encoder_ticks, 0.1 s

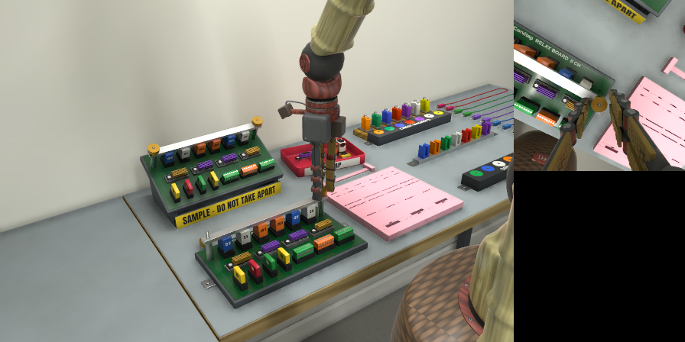R joints 6 7 37 100 0 35 143, 520 -47 92, 0 0 -100, 52 -86 0, 34. Torso joints 258. Base. Camera -160 514 589, 77 -45 -46, -53 -84 -6
2112,2129,2468,3190,2052,2450,3674,34,258,0,0,2048

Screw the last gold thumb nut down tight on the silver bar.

2112,2119,2461,3193,2052,2464,3675,34,258,0,0,2048
